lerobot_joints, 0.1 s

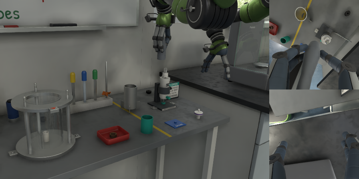R joints 0 39 37 0 -116 0, 600 -221 145, 0 0 -100, 100 0 0, 126, tips 0 -75 146, 12 74 147, -12 74 147. L joints -11 24 83 27 -83 133, 629 73 271, -3 6 -100, 49 -87 -7, 23, tips 0 19 143, 12 -22 146, -12 -22 146. Torso joints 816. Base. Camera -256 707 436, 83 -48 -31, -49 -87 3
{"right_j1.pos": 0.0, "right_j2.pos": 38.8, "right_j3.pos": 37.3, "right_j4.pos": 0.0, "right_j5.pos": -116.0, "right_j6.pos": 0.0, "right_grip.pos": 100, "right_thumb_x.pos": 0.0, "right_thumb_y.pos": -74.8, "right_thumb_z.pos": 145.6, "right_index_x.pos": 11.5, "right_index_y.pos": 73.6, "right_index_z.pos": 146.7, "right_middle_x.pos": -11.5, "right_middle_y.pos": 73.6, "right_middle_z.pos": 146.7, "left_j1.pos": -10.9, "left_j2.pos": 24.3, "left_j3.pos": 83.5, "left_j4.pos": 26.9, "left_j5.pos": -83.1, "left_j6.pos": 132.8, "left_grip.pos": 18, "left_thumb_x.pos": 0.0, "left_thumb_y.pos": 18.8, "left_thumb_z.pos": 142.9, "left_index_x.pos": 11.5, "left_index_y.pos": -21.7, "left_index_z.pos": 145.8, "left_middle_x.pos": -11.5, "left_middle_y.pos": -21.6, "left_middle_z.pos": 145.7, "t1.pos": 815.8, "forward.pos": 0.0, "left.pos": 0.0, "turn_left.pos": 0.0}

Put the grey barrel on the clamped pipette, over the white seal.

{"right_j1.pos": 0.0, "right_j2.pos": 38.7, "right_j3.pos": 37.5, "right_j4.pos": 0.0, "right_j5.pos": -116.1, "right_j6.pos": 0.0, "right_grip.pos": 100, "right_thumb_x.pos": 0.0, "right_thumb_y.pos": -74.8, "right_thumb_z.pos": 145.6, "right_index_x.pos": 11.5, "right_index_y.pos": 73.6, "right_index_z.pos": 146.7, "right_middle_x.pos": -11.5, "right_middle_y.pos": 73.6, "right_middle_z.pos": 146.7, "left_j1.pos": -14.4, "left_j2.pos": 29.3, "left_j3.pos": 72.2, "left_j4.pos": 27.3, "left_j5.pos": -76.8, "left_j6.pos": 130.7, "left_grip.pos": 7, "left_thumb_x.pos": 0.0, "left_thumb_y.pos": -17.3, "left_thumb_z.pos": 121.8, "left_index_x.pos": 11.5, "left_index_y.pos": 13.3, "left_index_z.pos": 128.9, "left_middle_x.pos": -11.5, "left_middle_y.pos": 13.4, "left_middle_z.pos": 128.8, "t1.pos": 815.8, "forward.pos": 0.1, "left.pos": 0.0, "turn_left.pos": 0.0}
